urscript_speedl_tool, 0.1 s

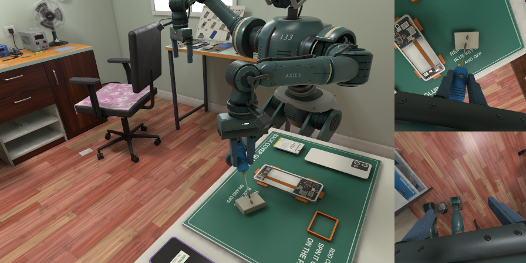R -78 299 1176, 0 100 0, -54 0 84, 110. L 91 401 553, 2 100 -9, -99 0 -16, 29. Base. Camera 492, -3 49 87, 100 5 0

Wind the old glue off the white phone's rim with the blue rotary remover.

speedl(in_tool([0.000, 0.000, 0.000, 0.00, 0.00, 0.00]), a=5) # right
rq_move(0) # right
speedl(in_tool([-0.008, 0.005, 0.000, 0.00, 0.00, 0.00]), a=5) # left
rq_move(255) # left
set_base([0.000, 0.000, 0.00])
